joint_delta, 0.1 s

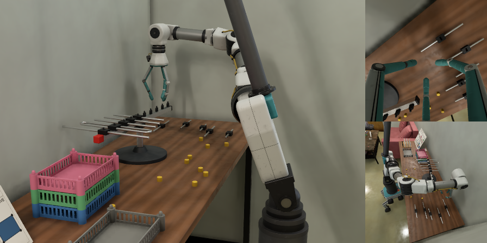R joints 11 117 4 69 -63 94 -32, 525 -615 164, 0 1 -100, -97 -26 0, 51, tips 0 -32 200, 27 16 199, -27 16 199. Torso joints 127. Base. Camera 140 1525 597, 13 -96 -24, -99 -13 0

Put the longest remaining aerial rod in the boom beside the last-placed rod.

R449485482394504477520501t500500499i500500500m500500500 B500500500
